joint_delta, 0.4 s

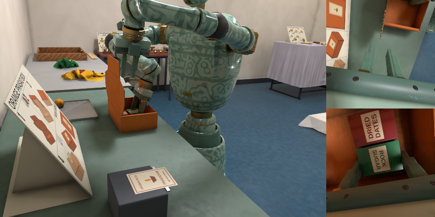R joints 96 16 -108 106 -149 99 90, 474 -54 22, 30 -13 -95, -40 -92 0, 79. L joints 114 9 -95 37 -106 114 -126, 658 107 252, -3 -23 -97, -89 45 -8, 24. Torso joints 249. Base. Camera 1199 737 428, -71 -62 -34, -67 74 4

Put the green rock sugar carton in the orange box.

R500499500499500500500515 B500500500
